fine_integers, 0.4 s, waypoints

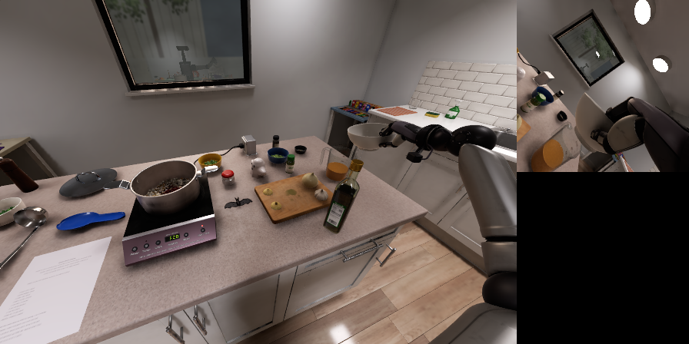R 491 -574 1217, 59 -8 -81, 81 -2 59, 0, tips 13 32 102, 17 44 105, 4 42 102, -11 42 102. Base. Head -19 35. Camera 134 -32 1465, 77 -26 -58, -32 -95 0
49108,-57358,121656,18789,17913,5320,0,1257,3210,10237,1745,4379,10476,356,4189,10238,-1108,4217,10162,0,0,0,-3278,6183

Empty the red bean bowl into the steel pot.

44499,-62866,112338,18823,17459,5025,0,1257,6309,8537,1531,2148,9194,399,3044,9474,-1008,3617,9862,-1,-15,0,-3275,6183
